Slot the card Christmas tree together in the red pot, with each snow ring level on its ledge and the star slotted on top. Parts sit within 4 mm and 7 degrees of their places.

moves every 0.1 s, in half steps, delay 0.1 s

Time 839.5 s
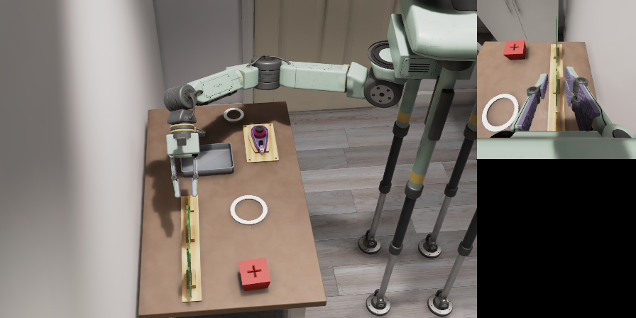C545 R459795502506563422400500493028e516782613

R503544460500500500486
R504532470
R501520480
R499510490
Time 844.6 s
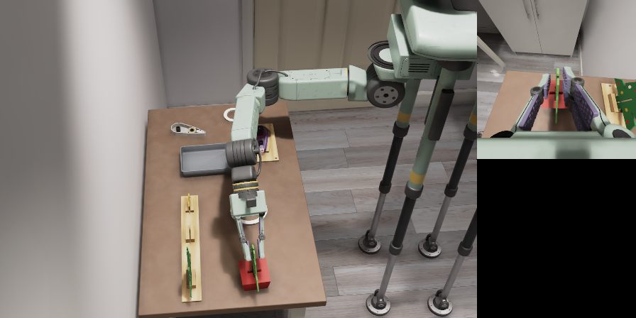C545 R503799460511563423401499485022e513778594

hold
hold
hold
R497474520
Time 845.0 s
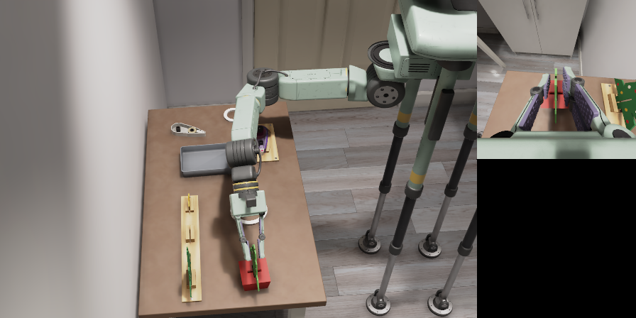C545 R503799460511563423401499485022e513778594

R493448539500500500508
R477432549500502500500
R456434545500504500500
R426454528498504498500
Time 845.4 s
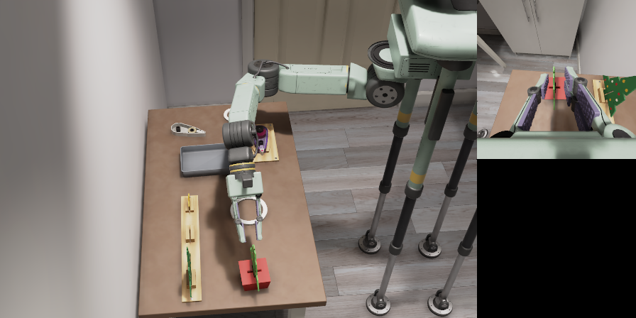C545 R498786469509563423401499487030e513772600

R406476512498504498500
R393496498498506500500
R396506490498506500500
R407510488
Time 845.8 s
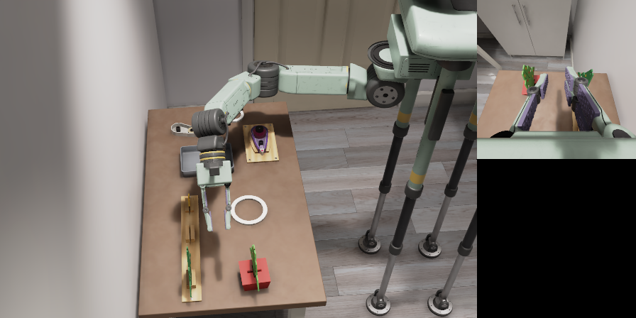C545 R477783470508562422400501490030e513773594

R417512487500504502500
R439512488500504502500
R459508490500504502500
R480504495
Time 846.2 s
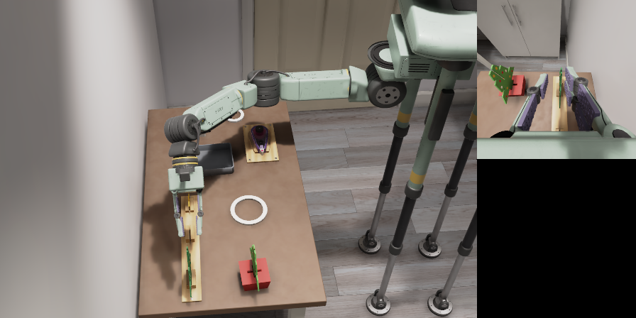C545 R463786468506562422400500492030e513772584

R492502499
hold
hold
R502514486
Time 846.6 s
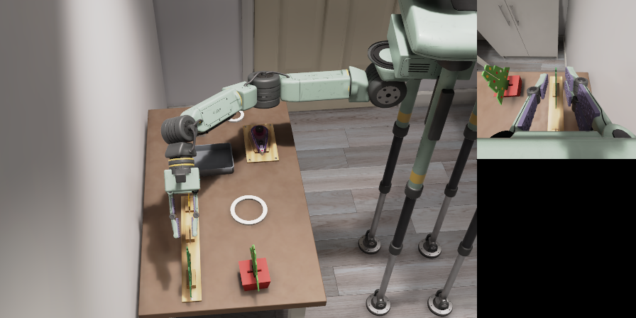C545 R462786468506562421400500493030e513772583

R503528474500500500488
R504532470
R503526476500500500484
R502518482
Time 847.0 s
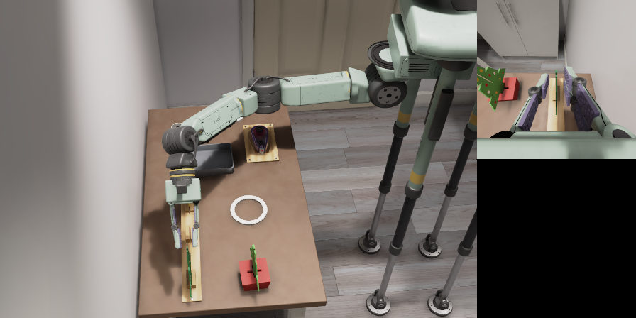C545 R462792462506562422400500493020e514775579

R500514486
hold
hold
hold
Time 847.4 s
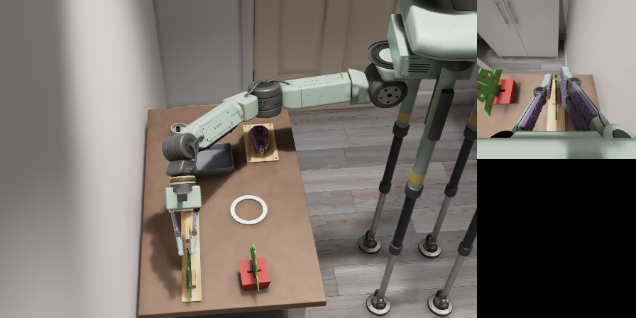C545 R462794460506562421400500493014e514775577

R500500500500500500486
hold
hold
hold
hold
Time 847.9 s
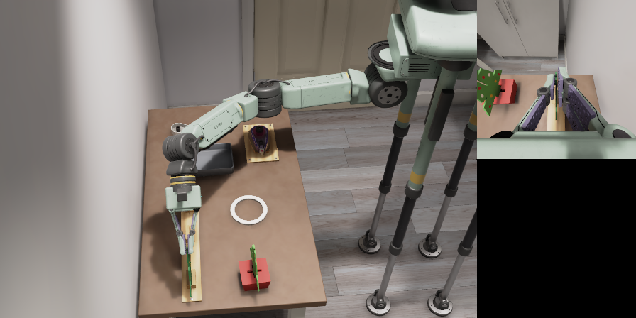C545 R462794460506562422400500493003e514775577

hold
hold
hold
hold
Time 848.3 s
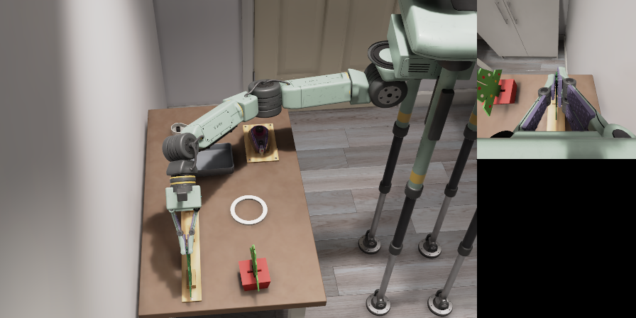C545 R462794460506562422400500493002e514775577

hold
R502478500500504500500
R502456500500512500500
R508442501500522500500
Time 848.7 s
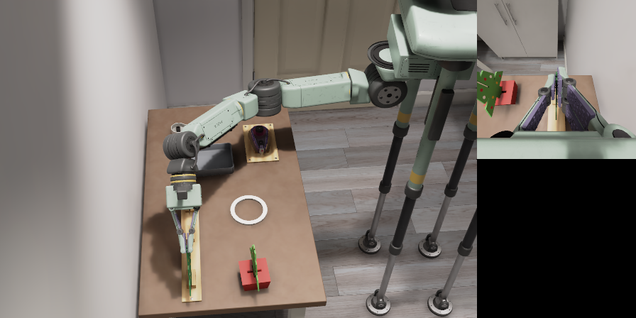C545 R462790460503562422400500496002e514773579

R514436500500534498500
R520444501500538500500
R524450499500538500500e503448535
R528454502500538500500
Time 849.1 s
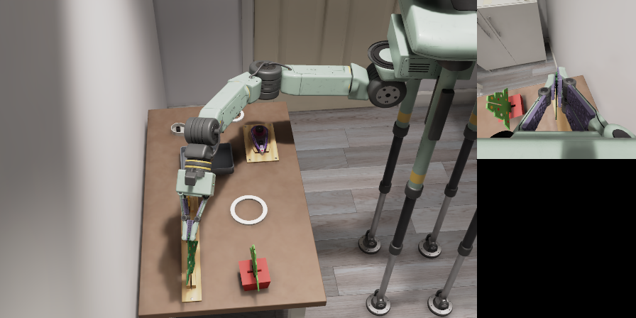C545 R466777460482562424403500523002e514762587

R530454500500538500500
R530458500500538498500
R530460500500538498500
R532462500500538500500e520442487
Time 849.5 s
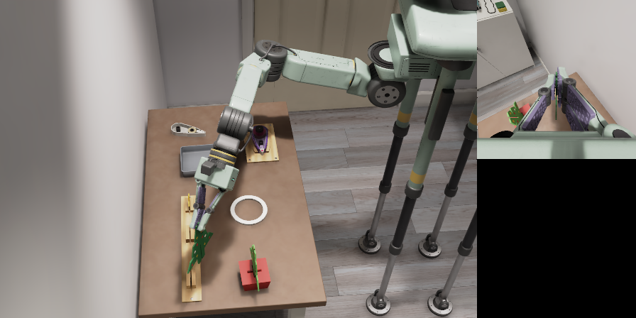C545 R473768460461562432413500549002e517747589

R534462499500538500500e513466476
R536464499500538500500e507488463
R536468501500538500500e504500454
R542470500500540500500e509496449
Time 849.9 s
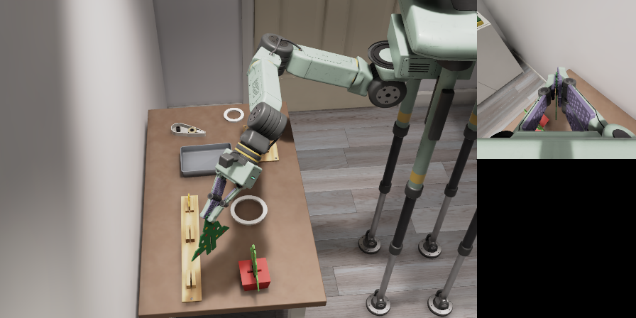C545 R481760460443561445431500572002e519742582

R545474498500538500500e512494439
R549480498502538500500e515496433
R551488499502540498500e519496430
R553496497500540498500e526490429
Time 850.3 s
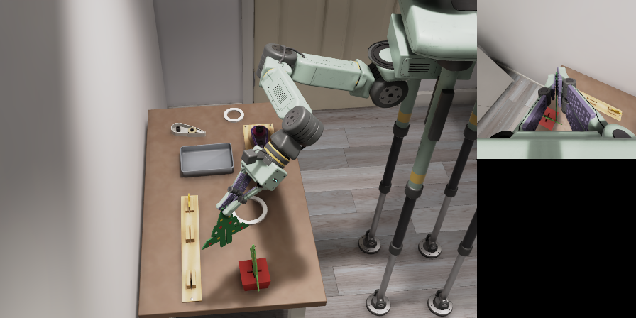C545 R491755460430561464454500589002e522741568

R555504497500538500500
R553512497502534500500
R549518498502532500500
R534518499500524500500
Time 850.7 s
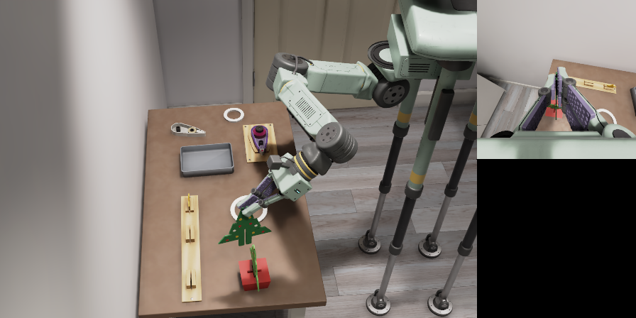C545 R503757459423561484479499598002e528739555

R522516499500516500500
R510510501
R504504501
hold
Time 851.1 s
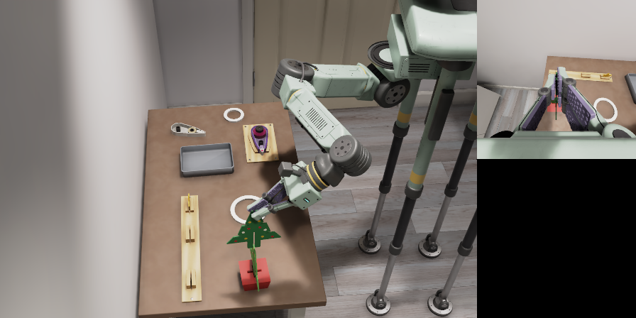C545 R506759459422561489486499599002e530739551

hold
R500506498500500498500
R500514498
R500524500
R500532500
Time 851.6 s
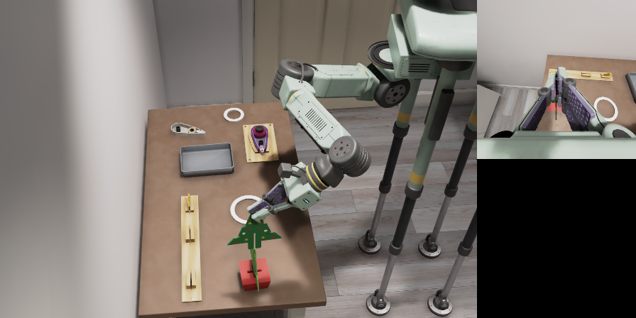C545 R506761459422562489486499599002e530740551

R500540500
R500546500
R500544500
R500540500
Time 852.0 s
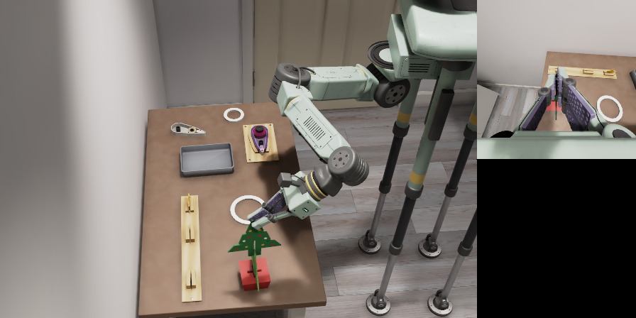C545 R506770459422562489486499599002e528744552

R500534500
R498528500
R500516500
R500506500
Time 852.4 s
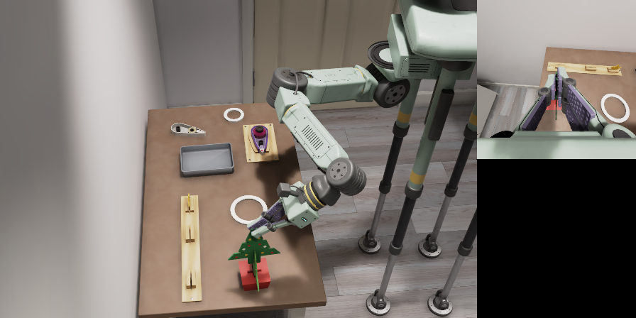C545 R506777459422562489486499599002e527747552

hold
hold
R500542500
R502578500
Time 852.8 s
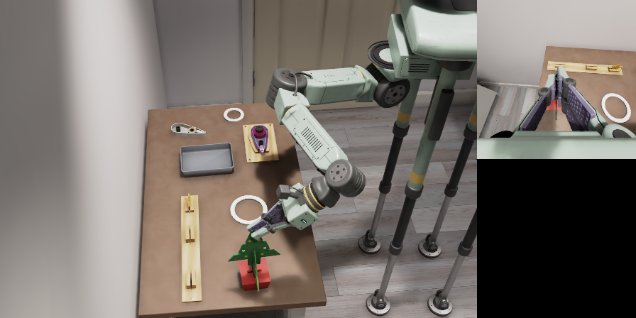C545 R506780459422562489486499599002e526749552

R500568500
R500536500
hold
R500504500500500498516
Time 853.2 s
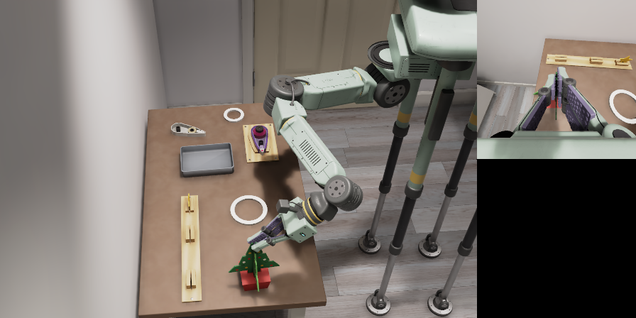C545 R506790459422561489486500599002e525753552

hold
hold
hold
hold
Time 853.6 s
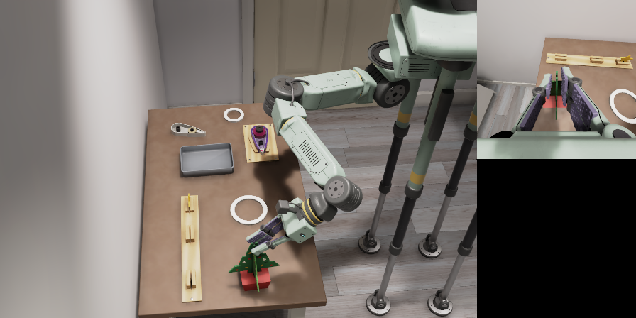C545 R506790459422562489486499599022e525753552

hold
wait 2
R521482509
R543468524500498500540
R550478551502494500540e495458538
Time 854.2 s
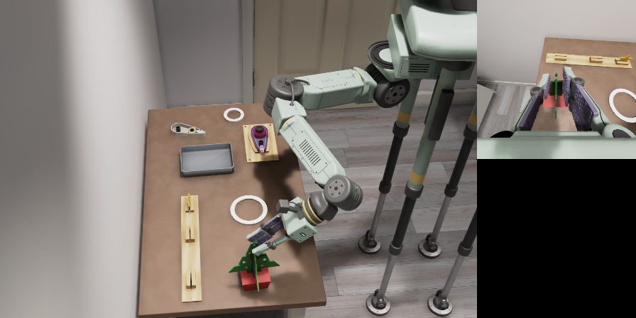C545 R509788461423562489485500599022e525751553

R538506576504490499540e484464562
R521528587506488499540
R502542593506488497540
R486550589506488497540
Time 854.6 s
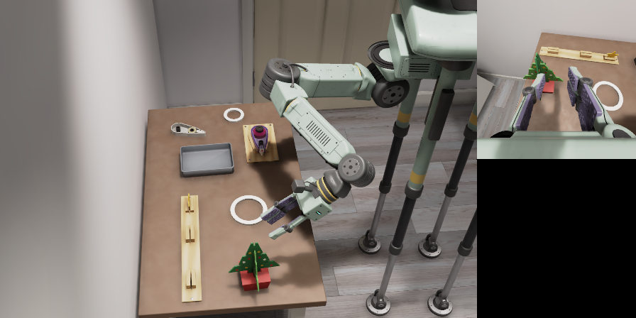C545 R516790477424563484477497597049e520747569

R478556588506488497540
R472558585506488497540
R471558583504488497540
R469556581504488497540
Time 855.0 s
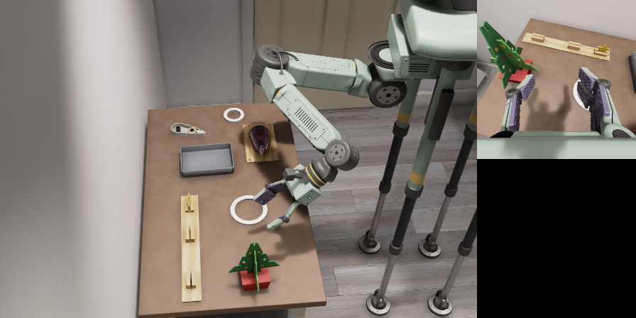C545 R511801495426565480468494595085e515752591

R471554579504490497500
R474550571504490499500
R478544560504492499500
R482534544
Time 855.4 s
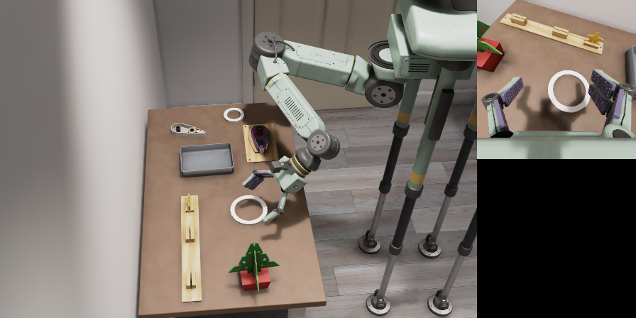C545 R505813512429566475460491591119e517757611

R488524527
R494512513
hold
R500500500
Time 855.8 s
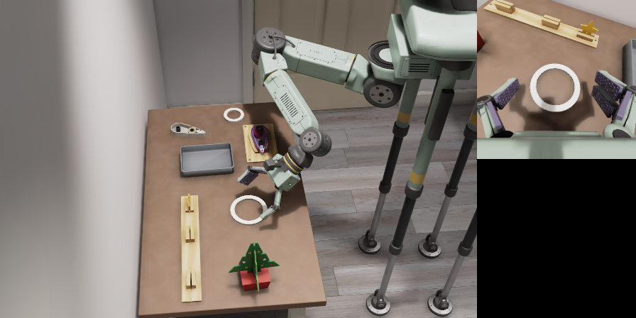C545 R503817517430567475460491591120e518758616

hold
R498504498
R491520495
R483536492
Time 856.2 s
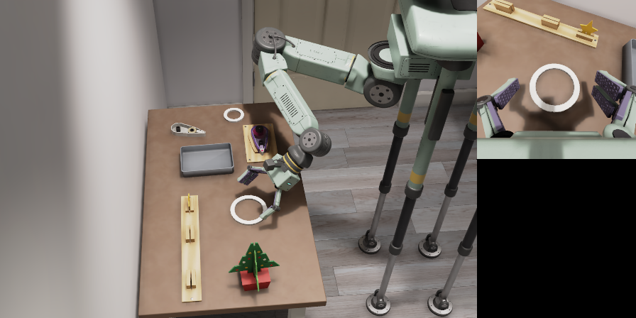C545 R503818517430567476460491591120e517759615

R483536492
R489528494
R494512497
hold
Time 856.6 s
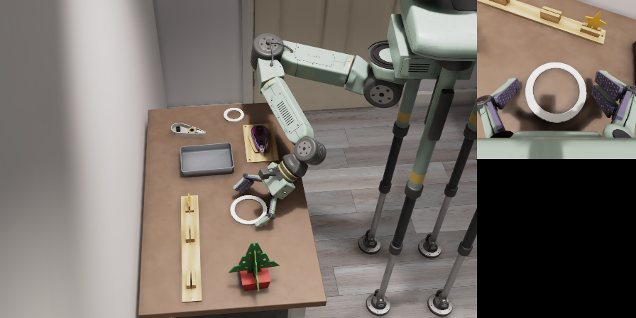C545 R499825515430567476460491591120e516763614

hold
R500500500500500500481
hold
hold
hold
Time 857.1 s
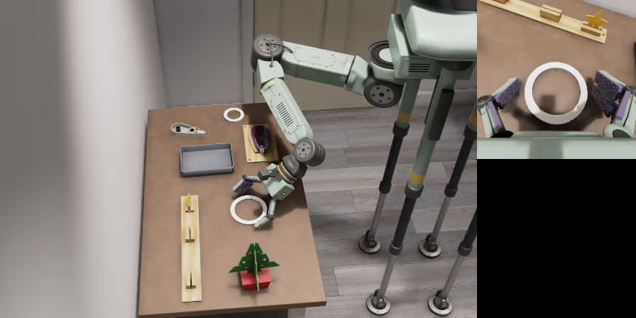C545 R499825515430567476460491591114e516763614

hold
R500502502
hold
hold
R499478490500494500500e504478501
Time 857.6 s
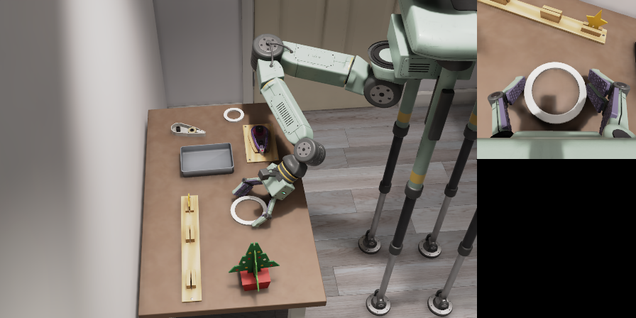C545 R499824515430567475460491591103e516763614

R499452478500488500500
R501430460500478500500
R501416446500470500500
R500408437500466500500
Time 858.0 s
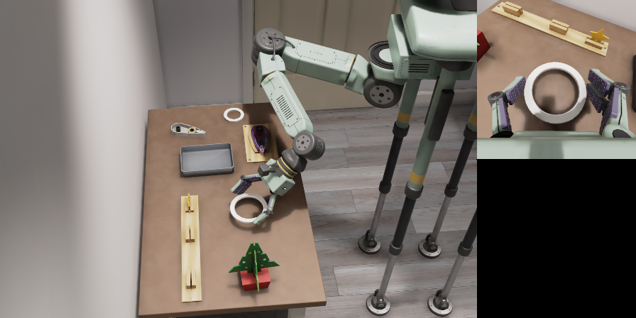C545 R500813508433567467449491585103e518755615

R501410436500464500500
R499412431500462500500
R500416427500462500500
R502422422500462500500e499478474
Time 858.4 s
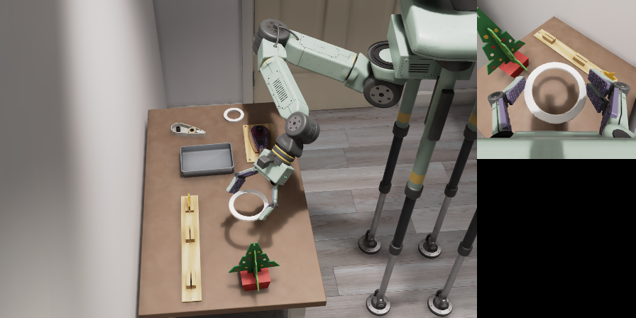C545 R499793494445567451428491568103e519748612

R503430416500462500500e495486461
R504444408500462500500e491496446
R509464402498464500500e489506434
R513488405498468500500
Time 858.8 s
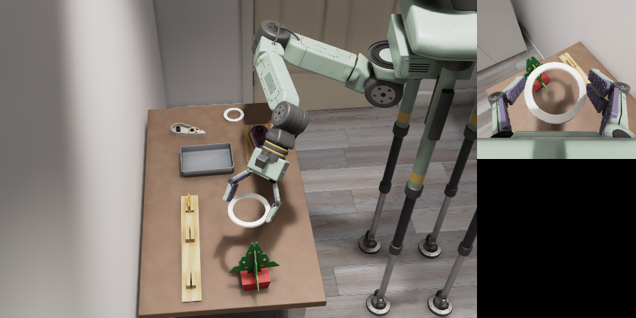C545 R500779474461568438411491545103e518746600

R513508417500474500500
R512520439500482502500
R509522463498490502500
R504516482
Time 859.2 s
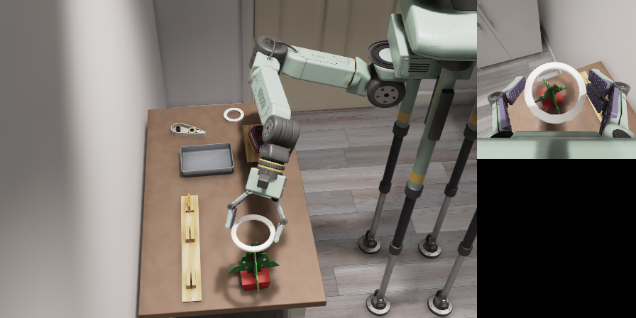C545 R503781458473567431405491528103e516750589

R501508496500498500500
hold
hold
R500524500
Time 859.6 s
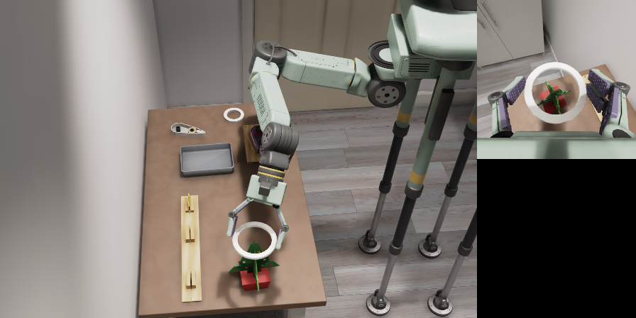C545 R503782457474567431404491528103e516751589

R500548500
R498562502498500500500
R500562502
R500560500
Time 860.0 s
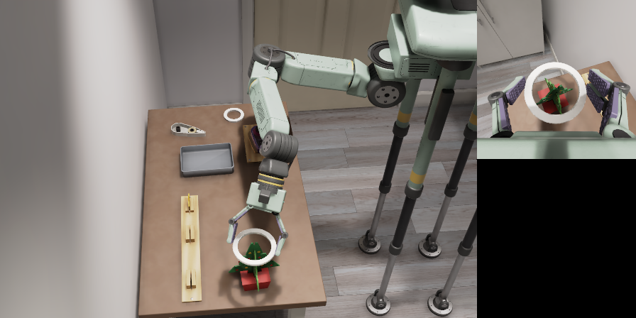C545 R503792457474567430404491528103e514757590

R502552500
R500544500
R500532500
R500524500
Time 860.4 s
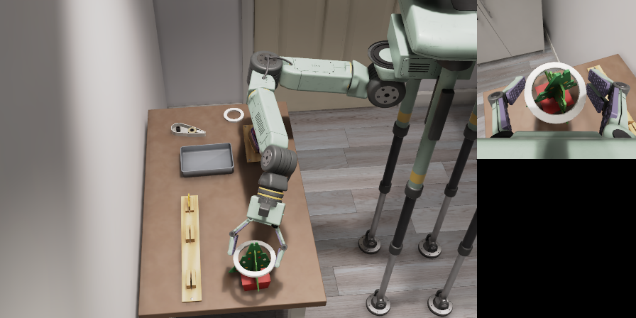C545 R503803457474567430404491528103e513762590

R500518500
hold
R500502500
hold
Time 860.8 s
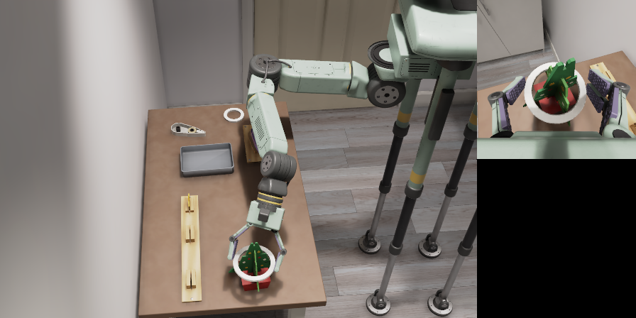C545 R503806457474567430404491528103e513764590

hold
R500502500500500500514
hold
hold
hold
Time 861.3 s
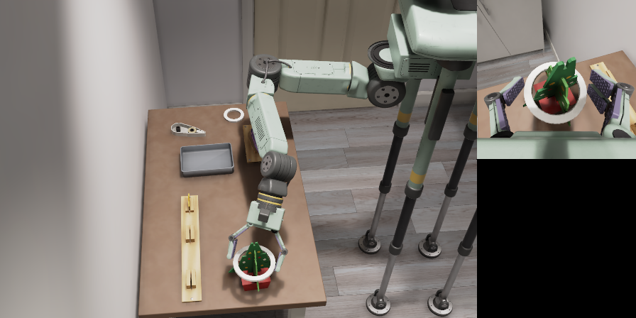C545 R503806457474567430404491528115e513764590

hold
hold
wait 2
R507476523502502500500
R512454548502502500469
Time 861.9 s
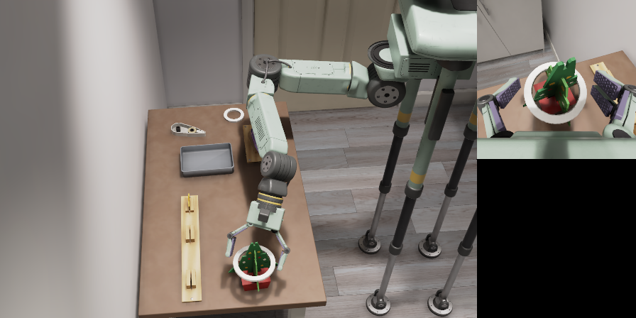C545 R504804459473567431404491528117e513762591

R513450570
R510462590500502500500
R507474602e519480601
R504482605500502500500
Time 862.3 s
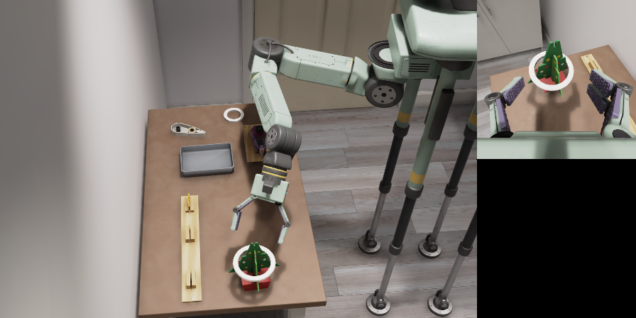C545 R506796477472567431405491530099e516757610

R500490605500504500500
R498496605
R496498608502502500500
R494500608502502500500
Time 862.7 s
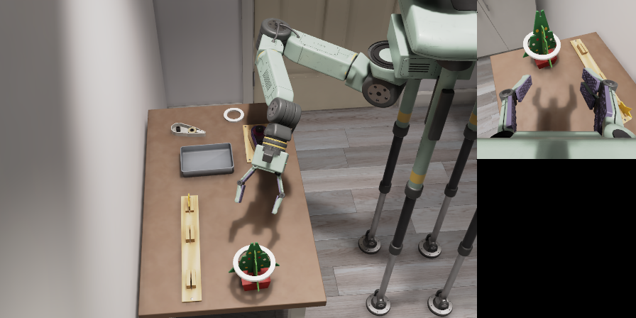C545 R506794500470567432406490532086e524757632

R492502606500504500500
R490504608500504500500
R490506608502502502500
R490506606502502502500e581516586
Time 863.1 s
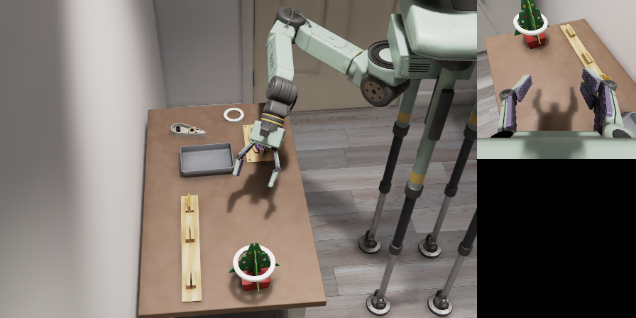C545 R504795524467567433407489534086e539761654

R488508605500504500500
R488508605
R486508607502502500500
R486510605502504500500
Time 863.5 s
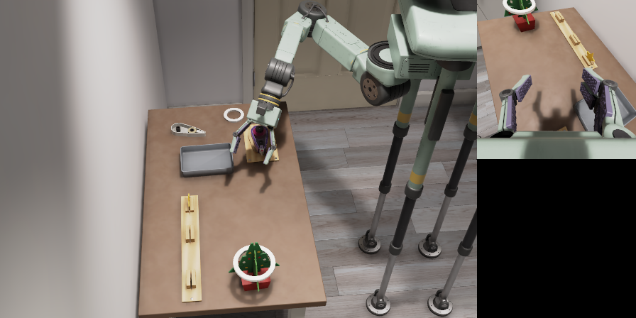C545 R502796547465566434408488536086e558768670

R487512601
R486514607500504500500
R486514607
R486516605502504500500
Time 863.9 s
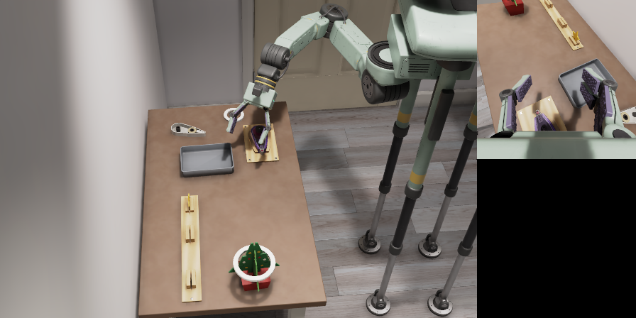C545 R499799570463566435409488539087e578778678

R484518603
R485520601502504500500
R485524601
R487526601502504500500
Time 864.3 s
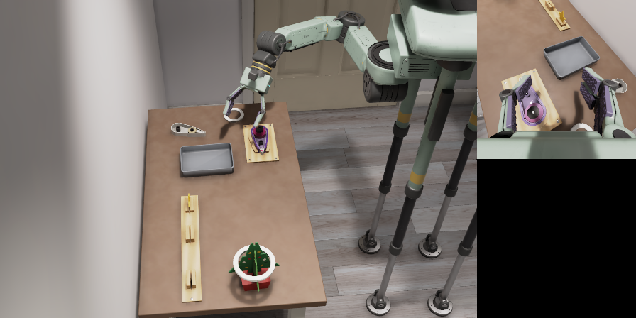C545 R496803593461566436410487541086e592786680

R487530599
R487534599500502500500
R488536587500502502500
R490534573
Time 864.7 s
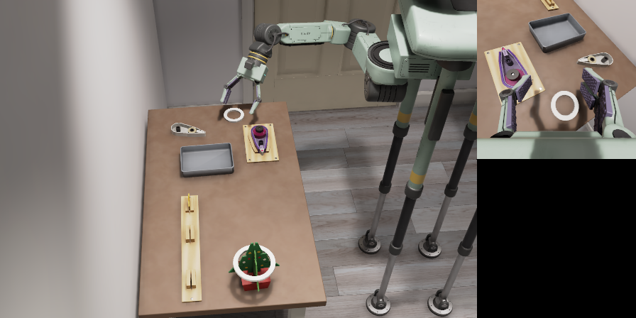C545 R493810614460566436411486543087e601794680

R493530552502502500500
R494524531
R496516516
hold
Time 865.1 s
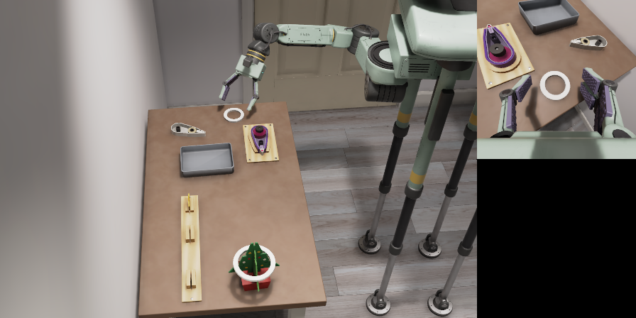C545 R492816622459566437411486543087e603797679

hold
hold
R495518489
R492536483
R492536483
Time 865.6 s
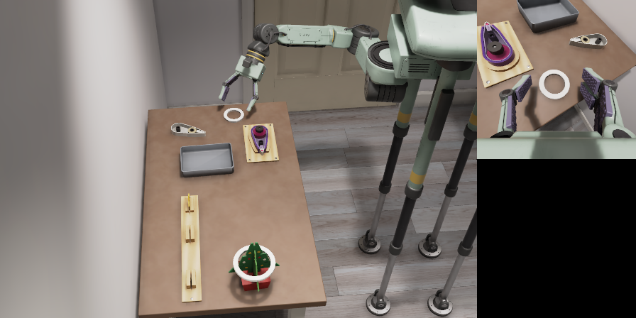C545 R492818620459566437411486543086e602799679

R493524489
R499514494
R500504498
hold
